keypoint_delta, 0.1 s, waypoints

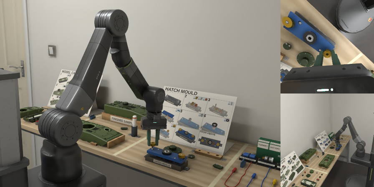R 71 516 1242, 0 100 0, -98 0 -18, 26. Base. Camera 593, 1 22 97, 100 -2 0

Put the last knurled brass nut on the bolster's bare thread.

R500510499474499496525499506 B500500500
